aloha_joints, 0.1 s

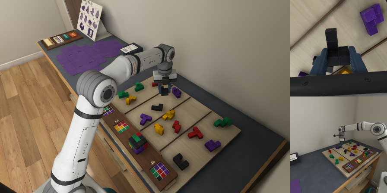R joints 1 33 72 0 75 -42, 678 -7 94, 0 0 -100, 66 -75 0, 37. Torso joints 289. Camera 89 -397 725, 54 49 -69, 62 -78 -6
[0.011, 0.576, 1.249, 0.001, 1.313, -0.738, 0.34, 0.289]

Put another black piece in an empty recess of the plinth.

[-0.019, 0.516, 1.324, 0.001, 1.299, -0.900, 0.27, 0.289]
